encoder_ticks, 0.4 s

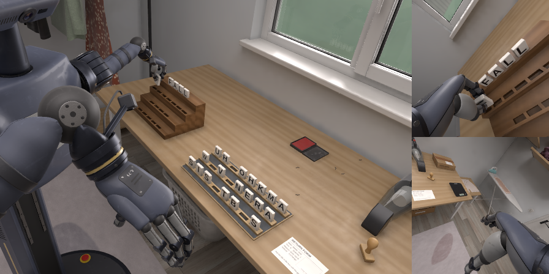R joints 102 50 -68 112 76 -98 58, 512 -203 1225, 0 0 -100, 100 0 0, 96, tips 15 -12 123, 21 106 124, 4 106 125, -13 107 122, -28 104 102. L joints -49 35 94 74 54 -66 -24, -36 833 936, -14 12 -98, -53 -85 -3, 7, tips 15 -35 124, 24 -57 126, 6 -58 125, -10 -42 56, -22 -42 51. Torso joints 720. Base. Camera 680 -490 1646, -26 78 -58, 93 36 8
3208,2622,1279,3325,2918,930,2706,96,15,-12,123,21,106,124,4,106,125,-13,107,122,-28,104,102,1491,2447,3118,2894,2659,1295,1780,7,15,-35,124,24,-57,126,6,-58,125,-10,-42,56,-22,-42,51,720,0,0,2048

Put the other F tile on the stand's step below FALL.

3208,2623,1279,3325,2918,930,2705,96,15,-12,123,21,106,124,4,106,125,-13,107,122,-28,104,102,1500,2478,3151,2773,2675,1324,1676,0,16,-50,119,23,-50,123,6,-50,122,-10,-43,55,-21,-41,52,720,0,0,2048
